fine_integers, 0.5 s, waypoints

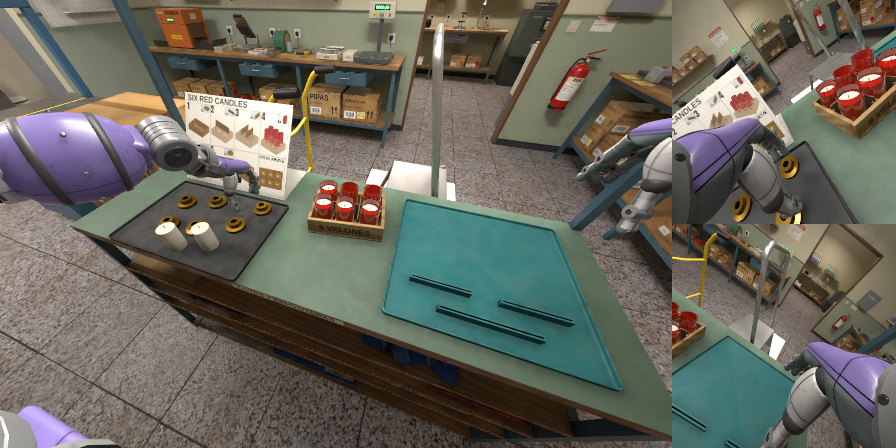R 497 -253 307, 0 0 -100, 100 0 0, 96, tips 15 -12 123, 21 106 124, 4 106 125, -13 107 122. L 497 398 135, 1 1 -100, -100 0 -1, 59, tips 15 -10 125, 24 -84 126, 6 -83 126, -10 -40 66. Base. Camera 140 26 508, 66 23 -72, 32 -95 0
49690,-25282,30678,22235,22169,23,9600,1496,-1205,12306,2110,10566,12423,396,10634,12532,-1253,10670,12162,49720,39811,13463,-22156,22114,-34,5872,1497,-978,12468,2366,-8358,12578,609,-8341,12555,-980,-4027,6584,0,0,0

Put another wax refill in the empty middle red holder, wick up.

49688,-25320,30674,22233,22161,12,9600,1492,-1200,12307,2113,10562,12425,393,10631,12533,-1256,10666,12164,41195,48853,11107,-22211,22169,26,5880,1502,-979,12469,2364,-8395,12576,606,-8356,12558,-983,-4056,6520,5,10,2
